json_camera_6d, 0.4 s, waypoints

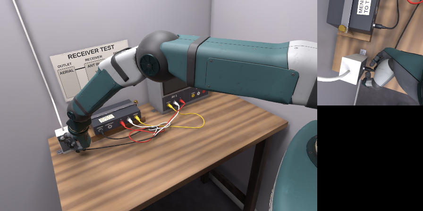R -345 152 815, -82 40 40, 57 59 58, 12, tips 17 28 106, 18 66 108, 6 43 74. Camera 568, -8 -85 -52
{"arm": {"position": [-0.345, 0.152, 0.815], "rotation": [-0.001, -0.702, 0.712, 0.567, 0.587, 0.579], "gripper": 0.012, "thumb": [0.017, 0.028, 0.106], "index": [0.018, 0.066, 0.108], "middle": [0.006, 0.043, 0.074]}}

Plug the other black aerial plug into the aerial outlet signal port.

{"arm": {"position": [-0.301, 0.133, 0.758], "rotation": [-0.016, -0.702, 0.712, 0.561, 0.583, 0.587], "gripper": 0.012, "thumb": [0.017, 0.027, 0.107], "index": [0.017, 0.065, 0.108], "middle": [0.006, 0.043, 0.074]}}
